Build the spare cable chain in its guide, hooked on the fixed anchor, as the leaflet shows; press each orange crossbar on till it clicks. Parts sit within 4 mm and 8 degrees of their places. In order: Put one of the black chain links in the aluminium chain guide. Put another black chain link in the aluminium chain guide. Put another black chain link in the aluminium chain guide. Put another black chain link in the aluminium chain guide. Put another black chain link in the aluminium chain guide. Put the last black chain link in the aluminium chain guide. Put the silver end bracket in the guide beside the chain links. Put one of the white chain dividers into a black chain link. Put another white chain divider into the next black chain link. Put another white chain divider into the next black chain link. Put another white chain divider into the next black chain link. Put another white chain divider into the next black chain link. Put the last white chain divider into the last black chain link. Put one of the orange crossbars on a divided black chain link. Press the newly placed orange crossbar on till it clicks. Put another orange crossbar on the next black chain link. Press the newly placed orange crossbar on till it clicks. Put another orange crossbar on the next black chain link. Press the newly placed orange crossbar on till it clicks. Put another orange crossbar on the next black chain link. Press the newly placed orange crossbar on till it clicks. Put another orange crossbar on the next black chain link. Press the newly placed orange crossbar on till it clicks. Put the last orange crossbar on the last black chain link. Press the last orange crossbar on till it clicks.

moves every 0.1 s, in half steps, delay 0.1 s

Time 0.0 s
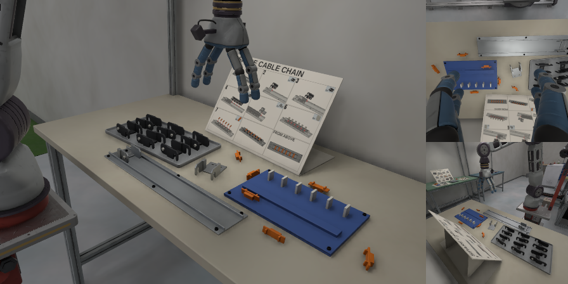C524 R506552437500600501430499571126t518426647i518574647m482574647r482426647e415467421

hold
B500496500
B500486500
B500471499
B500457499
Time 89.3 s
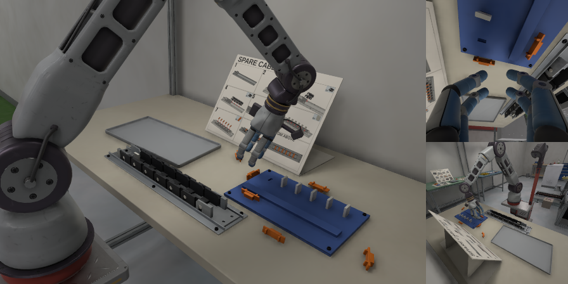C524 R530603456469593521448502415032t518476647i518524647m482524647r482476647e482487409

R574524481503530507500
R544530490501518504500
R521528497
R506520499
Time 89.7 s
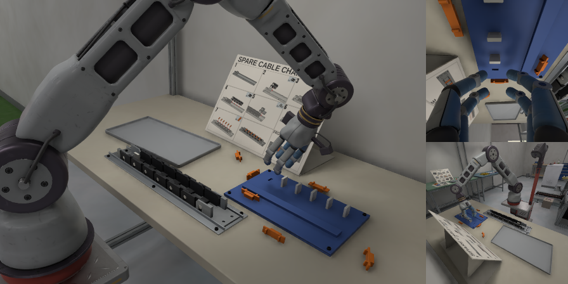C524 R546607453470591530430500429032t518476647i518524647m482524647r482476647e493494406

R500510500500502498500
hold
hold
hold
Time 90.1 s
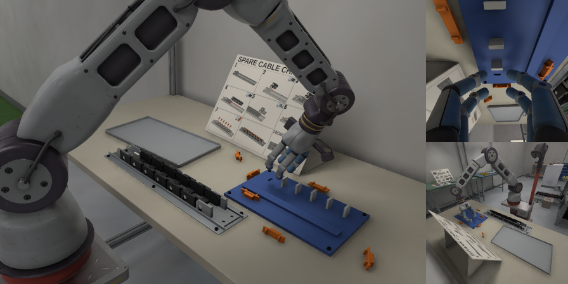C524 R547609453471591530428500430032t518476647i518524647m482524647r482476647e494496406

R498508500
R500516498500498500500
R500520498
R500518498t500502500i500498500m500498500r500502500
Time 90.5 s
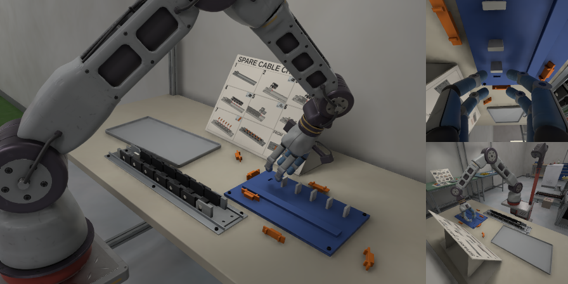C524 R547612452470591530429500430032t518476647i518524647m482524647r482476647e495496406

R500514500t500506500i500495500m500495500r500505500
R500508500m500495500r500505500
Rt500506500i500495500m500495500r500505500
Rt500505500i500495500m500495500r500505500
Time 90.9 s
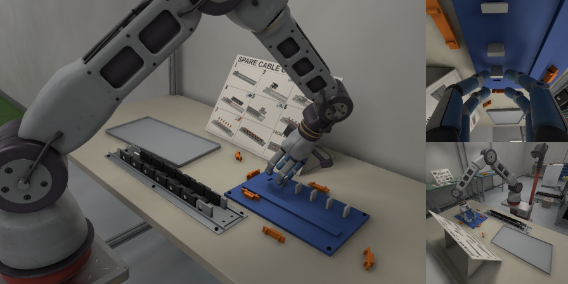C524 R547614452470591530429500430023t518482647i518520647m482520647r482480647e496498406

Ri500495500m500495500r500505500
Rt500506497i500492497m500493497r500507497
Rt500514493i500480491m500482491r500518491
R500494500t500518491i500474487m500478488r500522488
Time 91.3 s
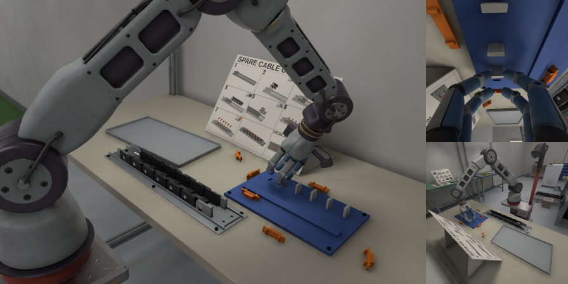C524 R547614452470591530429500430018t518484647i518518647m482513645r482487645e496498406

R500486500t500516493i500477490m500485493r500515493
R496466501500498500500t500517493i500476490m500488496r500512496
R488450502498494500500m500488495r500512495
R463448506499482496500
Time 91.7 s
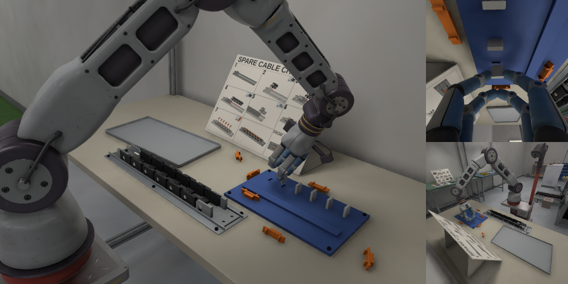C524 R546609452470591530430500429016t518485646i518517646m482506642r482495642e494496406

R431460512497470491500t500515494i500478491m500490495r500510495
R400476517496456489500t500513495i500480492m500492497r500508497
R378492520496446489500t500512495i500482493m500494497r500506497
R369500523495440491500t501511496i500484494m500495498r500504498
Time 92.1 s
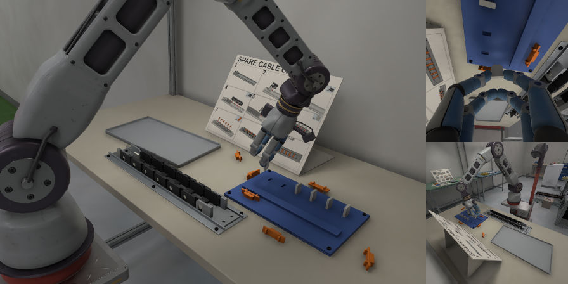C524 R530602455470593520449502414017t518485646i518517646m482506643r482494643e483487407

R367500522495438493500i500485494m500497498r500503498
R369500521495436495500t500510496i500486495m500498499r500503499
R369500521494436497500i500487495r500502499
R371500521494438501500t500509496m500498499
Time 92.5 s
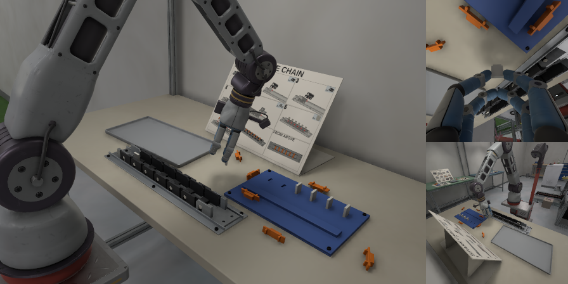C524 R503602459470595503492501400017t518485647i518517646m482507643r482494643e468479412

R373500521495438505500
R375500522495438507500
R377500522495440509500
R379500522496442512500t500511496i500485494m500496498r500504498
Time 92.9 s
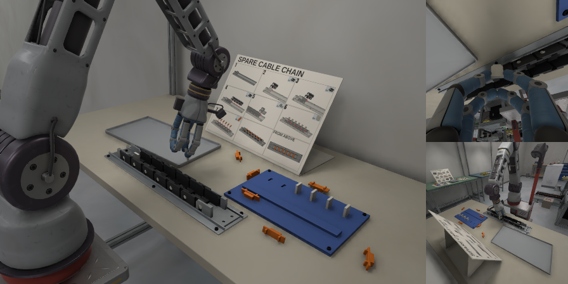C524 R476602463470594485536497407017t519485646i518518646m482507643r482493643e455476418

R388504521496444514500i500484494m500495498r500505498
R412514517496456512500
R440526511497472510500
R469528505499486508500
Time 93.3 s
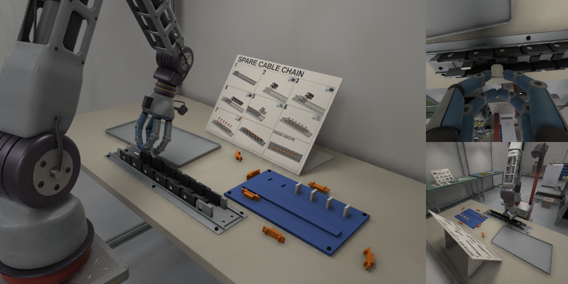C524 R455604466471591472567499426017t519485646i518517646m482506643r482494643e446477424

R490524502
R500512500i501485495m500497499r500503499
hold
hold
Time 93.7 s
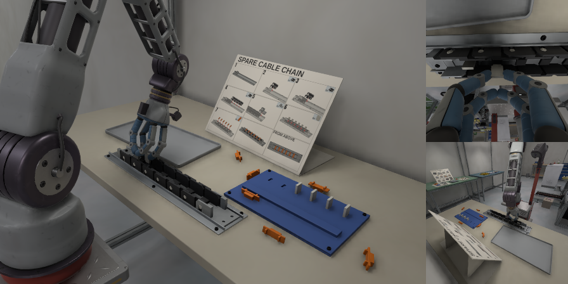C524 R452608467470590470570500429017t519485646i518518646m482507643r482494643e446479429

Rt500510497i501486495m500497499r500503499
R500504502t500509497i501486495m500498499r500502499
R500510502500498500500i501487495
R500512502t500508497i501488496m500499500r500501500
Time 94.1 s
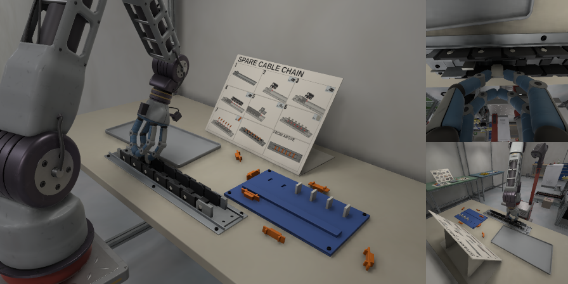C524 R452609467469590470570500429017t519485647i518518646m482507643r482494643e446479429

R500512500498498500500t500507497i501490496m500501500r500499500
R500512500i501491497
R500512500t500506497i501491497m500502500r500498500
R500510500i501490496m500501500r500499500
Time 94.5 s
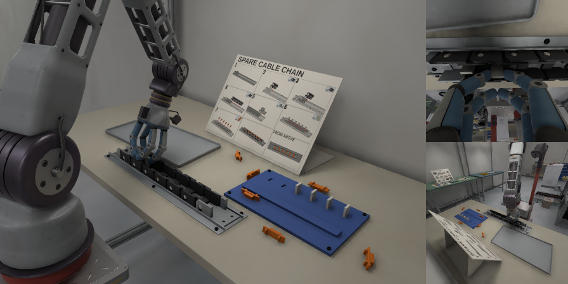C524 R452611467470590469571499429018t519485647i518518646m482508643r482492643e446480431

R500512500t500509497i501487496m500497499r500503499
R500512500t500512495i501483493m500492497r500508497
R500510500t499515494i501480492m500489495r500511495
R500506500t499514494i502480492m500492496r500508496
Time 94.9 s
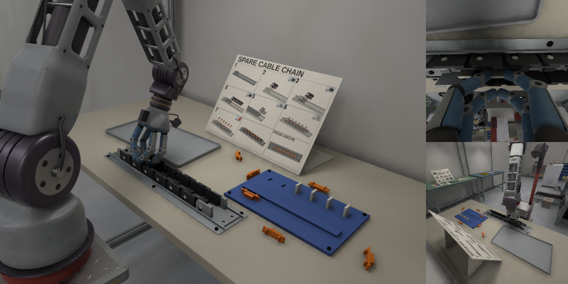C524 R452614467470590469571499429017t519485646i518518646m482506643r482494643e447482433

Rt500513495i502482493m500494497r500506497
Rt500511496i502483494m500495498r500505498
Ri502484494m500496498r500504498
Rt500508497i501488496m500497499r500503499
Rt500503499i500496499m500499500r500501500
Rt500500499i500501500m500500499r500500499
Rt500499500m500501500r500499500
Ri500501500
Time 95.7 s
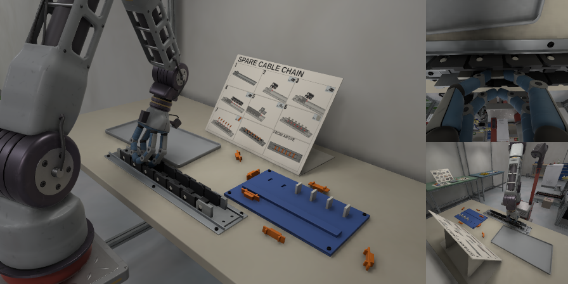C524 R452614467470590469571499429019t518484646i518519646m482507643r482493643e447482433

Rt500499500m500501500r500499500
Rt500497500i500503500m500503500r500497500
Rt500493500i500506500m500509502r500490502
Rt500495500m500511503r500488503
Ri500503500m500511503r500489503
R500498500i500499500r500493502
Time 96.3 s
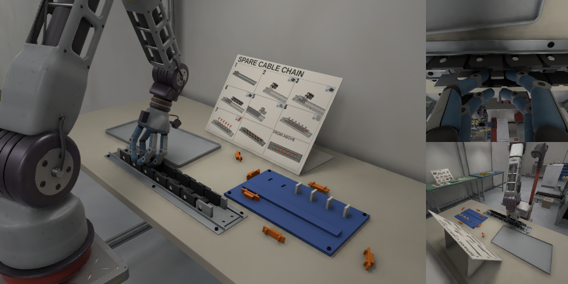C524 R452614467470590469571499429031t518478647i518524646m482515644r482485644e447482433

R500486500m500505501r500496501
R502470498500500498500r500497501
R515454496501506496500
R534448491501516496500t500499500i500501500m500502500r500498500
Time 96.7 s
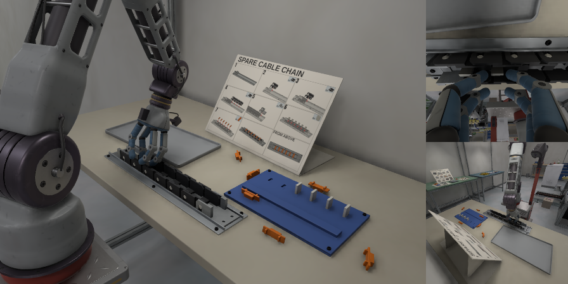C524 R452611467470590469571499429030t518477646i518523646m482522646r482478646e446480431

R565460484503530492500i500501500
R593478476504542488500
R614492471504552488500r500499500
R624498470506556489500
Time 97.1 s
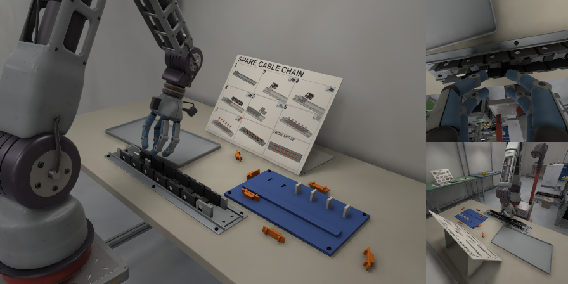C524 R465603464470593477556497417032t518476647i518524646m482524646r482477646e449476422

R628502469505558491500
R628502469505558493500
R630502469505560495500
R630500471505560497500
